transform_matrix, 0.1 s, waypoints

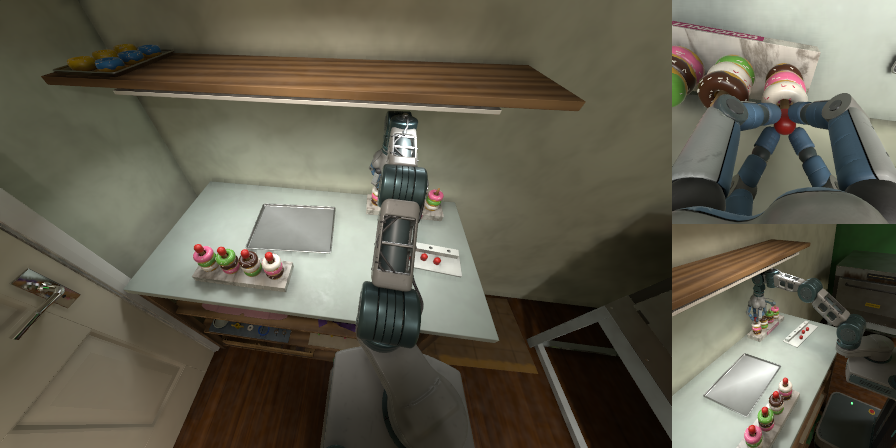R 757 91 148, 19 3 -98, 56 81 14, 19, tips 0 -18 157, 19 0 157, 0 21 158, -20 0 158. Base. Camera 18 174 708, 66 9 -75, 14 -99 0
matrix: -0.803 0.564 0.193 0.757 0.579 0.814 0.029 0.091 -0.141 0.135 -0.981 0.148; gripper: 0.019; thumb: 0.000 -0.018 0.157; index: 0.019 0.000 0.157; middle: 0.000 0.021 0.158; ring: -0.020 0.000 0.158
base: 0.000 0.000 0.000

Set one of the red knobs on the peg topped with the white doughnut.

matrix: -0.803 0.564 0.193 0.756 0.579 0.814 0.029 0.091 -0.140 0.135 -0.981 0.158; gripper: 0.048; thumb: 0.000 -0.037 0.157; index: 0.035 0.000 0.157; middle: 0.000 0.038 0.158; ring: -0.037 0.000 0.157
base: 0.000 0.000 -0.001
